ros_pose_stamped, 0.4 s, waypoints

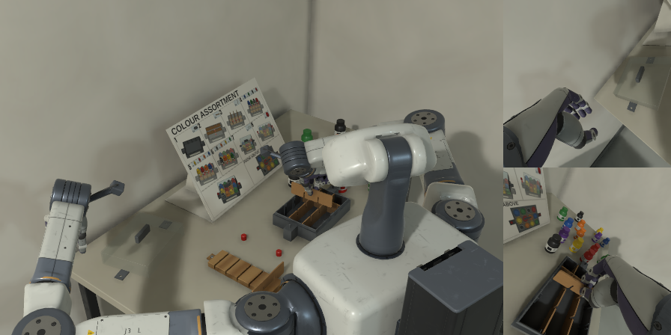R 570 -276 882, 5 -11 -99, 38 -92 13, 0, tips 16 40 123, 24 51 125, 7 52 125, -10 40 61, -20 39 55. L 615 370 970, 0 0 -100, -100 0 0, 30, tips 15 -24 124, 21 -69 126, 4 -69 125, -12 -70 122, -28 -72 109. Base. Camera -460 574 1833, 71 -45 -55, -54 -84 -2
right_pose: {position: {x: 0.5704, y: -0.2764, z: 0.8821}, orientation: {x: 0.979, y: 0.195, z: 0.016, w: 0.061}}
right_gripper: {position: 0.0000}
right_thumb: {thumb_x: 0.0156, thumb_y: 0.0404, thumb_z: 0.1235}
right_index: {index_x: 0.0238, index_y: 0.0514, index_z: 0.1254}
right_middle: {middle_x: 0.0068, middle_y: 0.0520, middle_z: 0.1248}
right_ring: {ring_x: -0.0096, ring_y: 0.0397, ring_z: 0.0607}
right_little: {little_x: -0.0201, little_y: 0.0385, little_z: 0.0546}
left_pose: {position: {x: 0.6146, y: 0.3699, z: 0.9700}, orientation: {x: 0.707, y: -0.707, z: 0.000, w: 0.001}}
left_gripper: {position: 0.0303}
left_thumb: {thumb_x: 0.0151, thumb_y: -0.0240, thumb_z: 0.1241}
left_index: {index_x: 0.0210, index_y: -0.0692, index_z: 0.1255}
left_middle: {middle_x: 0.0041, middle_y: -0.0694, middle_z: 0.1249}
left_ring: {ring_x: -0.0124, ring_y: -0.0696, ring_z: 0.1217}
left_little: {little_x: -0.0276, little_y: -0.0723, little_z: 0.1091}
base: {forward: 0.0000, left: 0.0000, turn_left: 0.000}

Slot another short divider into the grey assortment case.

right_pose: {position: {x: 0.5719, y: -0.2832, z: 0.8741}, orientation: {x: 0.982, y: 0.178, z: 0.015, w: 0.063}}
right_gripper: {position: 0.0001}
right_thumb: {thumb_x: 0.0213, thumb_y: 0.0791, thumb_z: 0.0995}
right_index: {index_x: 0.0172, index_y: 0.0289, index_z: 0.1133}
right_middle: {middle_x: 0.0047, middle_y: 0.0335, middle_z: 0.1124}
right_ring: {ring_x: -0.0099, ring_y: 0.0400, ring_z: 0.0611}
right_little: {little_x: -0.0194, little_y: 0.0384, little_z: 0.0545}
left_pose: {position: {x: 0.6156, y: 0.3698, z: 0.9713}, orientation: {x: 0.707, y: -0.707, z: 0.000, w: 0.001}}
left_thumb: {thumb_x: 0.0153, thumb_y: -0.0239, thumb_z: 0.1241}
left_index: {index_x: 0.0209, index_y: -0.0689, index_z: 0.1257}
left_middle: {middle_x: 0.0041, middle_y: -0.0687, middle_z: 0.1254}
left_little: {little_x: -0.0274, little_y: -0.0723, little_z: 0.1091}
